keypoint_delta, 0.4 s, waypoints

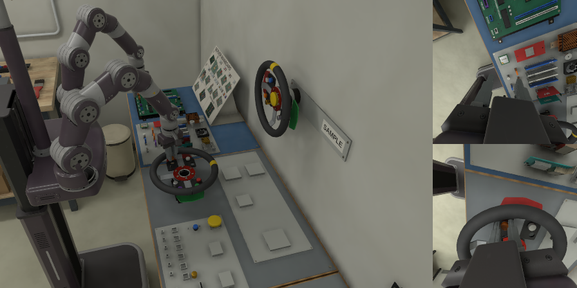R -167 970 1169, 0 100 1, 79 0 61, 16. L -349 889 1535, 1 100 0, 97 -1 -24, 46. Base. Camera 1951, 1 61 79, 100 -2 0

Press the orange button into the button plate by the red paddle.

R500504500513500510487500491 L500500500499500500499500500 B500500500
